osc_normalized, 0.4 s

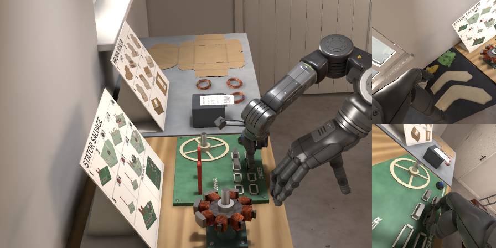R 561 -371 37, 0 1 -100, -3 -100 -1, 18, tips 15 24 124, 15 69 125, 7 45 63, -10 43 56, -22 42 51. L 527 282 360, -1 0 -100, -100 0 1, 96, tips 15 12 123, 21 -106 124, 4 -106 125, -13 -107 122, -28 -104 102. Base. Camera 723 1145 939, 1 -89 -45, -100 1 -5

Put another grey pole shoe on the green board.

[-0.001, 0.001, -0.021, 0.000, 0.000, 0.000, 0.65, -0.009, -0.105, 0.024, -0.014, 0.102, 0.027, 0.000, 0.000, 0.000, 0.000, 0.000, 0.000, 0.000, 0.000, 0.000, 0.000, 0.000, 0.000, 0.000, 0.000, 0.000, -1.00, 0.000, 0.000, 0.000, 0.000, 0.000, 0.000, 0.000, 0.000, 0.000, 0.000, 0.000, 0.000, 0.000, 0.000, 0.000, 0.000, 0.000, 0.000]
